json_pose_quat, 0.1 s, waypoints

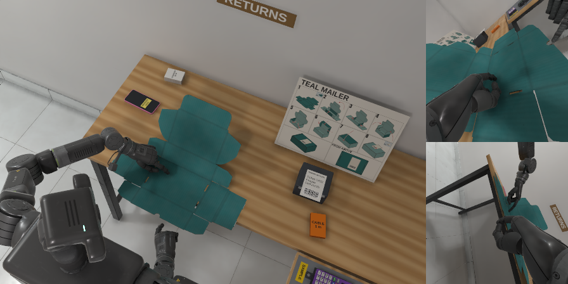R 278 -80 770, 55 -13 -83, 61 74 29, 0, tips 33 78 95, 28 110 121, 5 40 64, -10 38 59, -22 38 55. L 488 123 797, 7 -13 -99, -34 93 -15, 0, tips 32 -78 95, 29 -115 119, 5 -40 64, -10 -38 59, -22 -38 54. Base. Camera -139 -363 2257, 49 19 -85, 43 -90 5
{"right": {"position": [0.278, -0.080, 0.770], "rotation": [0.291, 0.361, 0.885, 0.047], "gripper": 0.000, "thumb": [0.033, 0.078, 0.095], "index": [0.028, 0.110, 0.121], "middle": [0.005, 0.040, 0.064], "ring": [-0.010, 0.038, 0.059], "little": [-0.022, 0.038, 0.055]}, "left": {"position": [0.488, 0.123, 0.797], "rotation": [0.022, -0.175, 0.982, -0.071], "gripper": 0.000, "thumb": [0.032, -0.078, 0.095], "index": [0.029, -0.115, 0.119], "middle": [0.005, -0.040, 0.064], "ring": [-0.010, -0.038, 0.059], "little": [-0.022, -0.038, 0.054]}, "base": [0.000, 0.000, 0.000]}

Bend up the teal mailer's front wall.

{"right": {"position": [0.288, -0.077, 0.778], "rotation": [0.284, 0.365, 0.885, 0.049], "index": [0.029, 0.110, 0.121], "ring": [-0.010, 0.037, 0.059]}, "left": {"position": [0.486, 0.127, 0.788], "rotation": [0.018, -0.175, 0.983, -0.053], "thumb": [0.033, -0.078, 0.095], "index": [0.026, -0.096, 0.125], "middle": [0.005, -0.039, 0.065], "little": [-0.022, -0.037, 0.056]}}
